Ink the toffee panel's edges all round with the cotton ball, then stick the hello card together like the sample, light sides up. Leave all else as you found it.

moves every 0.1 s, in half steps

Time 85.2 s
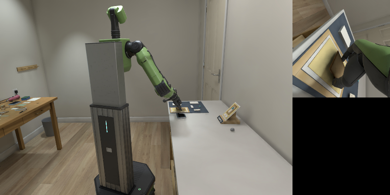C515 R572636633554584495509500600036t515511624i515581625m506543569r490541562e526570545

R500500500t500501500i500499500
Rt500499500i500501500
Rt500498500i500502500
R500500500500500500500t500497500i500504500
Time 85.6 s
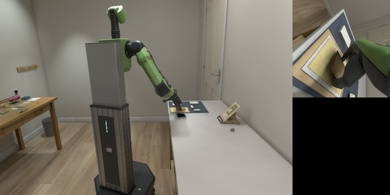C515 R572636633554584495509500600038t515510624i515582625m506543569r490541562e526570545

Rt500496500i500504500
Rt500497500i500504500
hold
Ri500501500
hold
Rm500500501r500500501
Rm500500503r500500503
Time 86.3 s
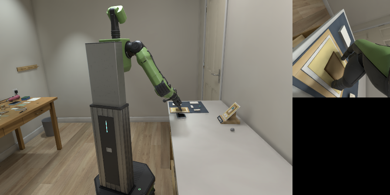C515 R572636633554584495509500600044t515506624i515587626m506543570r490541562e526570545

R500496500m500500504
R500486500r500500503
R499474499499500499500
R497472489492500497500m500500501
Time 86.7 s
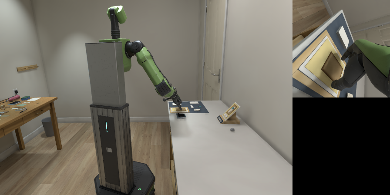C515 R572633633554584495509500600044t515506624i515587626m506543573r490541566e528568544

R496474479487500496500
R495482469480498494500
R495490463476498493500
R495496469480500494500
